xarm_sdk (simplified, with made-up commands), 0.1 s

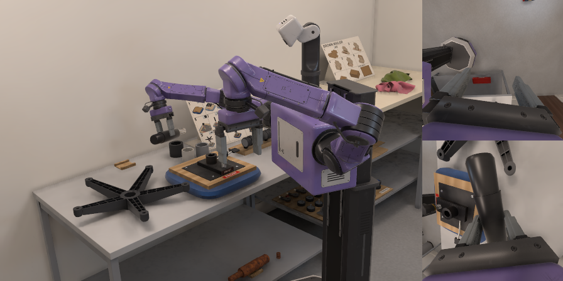R 450 -597 891, -9 31 -95, 71 -64 -28, 49. L 441 343 1134, 0 0 -100, 98 17 0, 94. Base. Camera 839 1442 1600, -26 -90 -34, -95 30 -6
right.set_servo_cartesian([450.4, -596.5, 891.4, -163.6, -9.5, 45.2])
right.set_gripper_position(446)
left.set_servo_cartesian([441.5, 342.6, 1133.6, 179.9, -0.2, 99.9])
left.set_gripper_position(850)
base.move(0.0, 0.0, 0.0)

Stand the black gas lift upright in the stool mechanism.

right.set_servo_cartesian([449.2, -595.4, 894.7, -163.6, -9.5, 45.2])
right.set_gripper_position(355)
left.set_servo_cartesian([439.9, 343.9, 1133.9, 179.8, 0.0, 99.9])
base.move(-60.8, 0.3, -0.7)
